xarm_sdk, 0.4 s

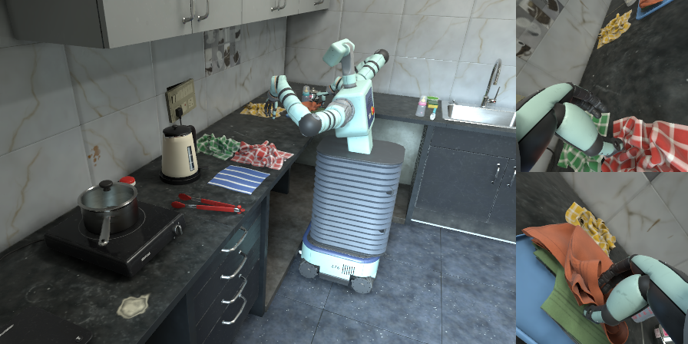R 342 -455 888, 19 -1 -98, 98 -1 19, 30, tips 12 18 105, 18 61 105, 3 61 105. L 401 279 1022, -1 0 -100, -71 70 1, 43, tips 12 -11 105, 18 -67 106, 3 -67 105. Base. Camera -191 1936 1597, 33 -83 -45, -93 -38 2
right.set_servo_cartesian([341.8, -455.1, 887.7, 169.2, 0.2, 89.6])
right.set_gripper_position(317)
right.move_thumb(12.5, 18.0, 104.5)
right.move_index(17.7, 60.5, 104.9)
right.move_middle(3.2, 60.9, 105.3)
left.set_servo_cartesian([400.5, 279.2, 1022.0, 179.7, -0.2, -134.4])
left.set_gripper_position(457)
left.move_thumb(12.4, -11.4, 104.6)
left.move_index(17.9, -67.3, 105.5)
left.move_middle(3.3, -67.5, 105.5)
base.move(0.0, 0.0, 0.0)

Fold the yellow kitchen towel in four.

right.set_servo_cartesian([326.7, -454.1, 889.9, 176.1, 0.2, 91.1])
right.set_gripper_position(340)
right.move_thumb(12.6, 16.9, 104.5)
right.move_index(17.7, 61.7, 105.0)
right.move_middle(3.3, 61.4, 105.2)
left.set_servo_cartesian([400.2, 279.2, 1022.1, 179.8, -0.3, -134.4])
left.set_gripper_position(460)
left.move_thumb(12.6, -11.6, 104.6)
left.move_index(17.9, -66.7, 105.5)
left.move_middle(3.4, -66.8, 105.5)
base.move(0.1, -0.2, 0.0)
